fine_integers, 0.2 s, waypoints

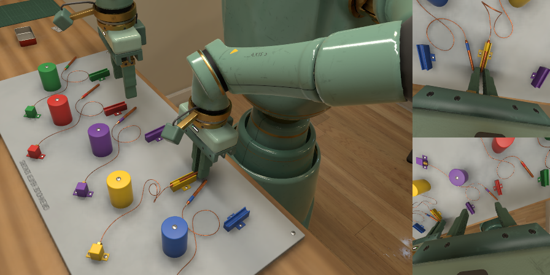R 466 -41 117, -1 0 -100, -17 -99 0, 60. L 424 155 21, 7 0 -100, -3 -100 0, 9. Camera 707 499 521, -47 -55 -69, -79 60 6
46637,-4116,11724,31275,-2705,-188,6030,42379,15488,2120,-31387,543,-1114,896

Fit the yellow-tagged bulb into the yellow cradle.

46574,-4055,11694,31212,-2832,-100,6030,42319,15515,2085,-31234,553,-2952,0
